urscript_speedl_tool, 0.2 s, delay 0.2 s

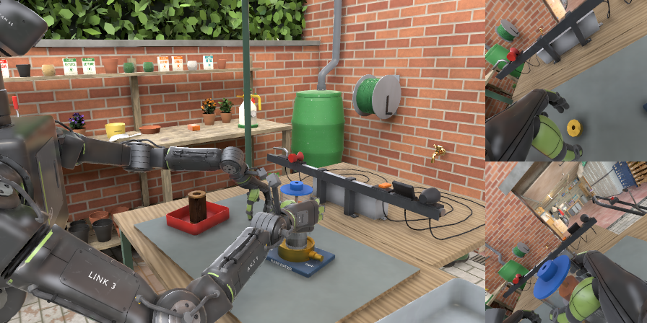R 132 370 932, -9 18 98, 100 1 9, 75, tips 15 1 124, 21 91 125, 4 92 126, -13 93 122, -27 91 109. L 41 482 1139, -1 100 0, -67 -1 -74, 68, tips 15 -5 124, 23 -88 125, 7 -88 126, -10 -40 66, -22 -39 60. Base. Camera 540, -1 26 97, 100 3 0

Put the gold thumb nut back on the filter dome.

speedl(in_tool([-0.020, 0.000, 0.006, 0.00, 0.00, 0.00]), a=5) # right
rq_move(94) # right
set_thumb([0.008, -0.001, 0.000]) # right
set_index([-0.006, 0.004, 0.000]) # right
set_middle([0.000, 0.000, 0.000]) # right
set_ring([0.000, 0.000, 0.000]) # right
set_little([0.000, 0.000, 0.000]) # right
speedl(in_tool([-0.002, -0.001, 0.024, 0.00, 0.00, 0.00]), a=5) # left
rq_move(113) # left
set_thumb([0.000, -0.015, 0.000]) # left
set_index([0.000, 0.015, 0.000]) # left
set_middle([0.000, 0.015, 0.000]) # left
set_ring([0.000, 0.000, 0.000]) # left
set_little([0.000, 0.000, 0.000]) # left
set_base([0.000, 0.000, 0.00])
